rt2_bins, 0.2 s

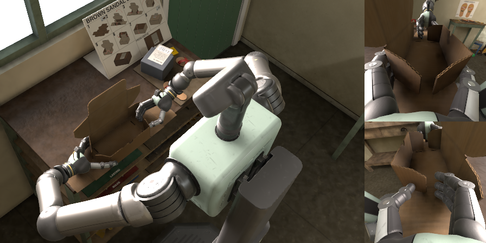R 500 -139 876, 2 92 -38, 100 -3 -1, 41, tips 0 -31 145, 23 28 146, 0 28 146, -23 28 146. L 520 89 878, -4 -98 -20, -100 4 0, 126, tips 0 82 141, 23 -74 146, 0 -74 146, -23 -73 147. Base. Camera -224 608 2348, 34 -47 -81, -74 -67 8

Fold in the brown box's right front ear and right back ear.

0 129 128 128 128 128 128 176 128 128 128 128 128 128 128 128 128 128 128 128 128 128 128 128 128 128 7 128 128 128 128 128 128 128 128 128 128 128 128 128 128 128
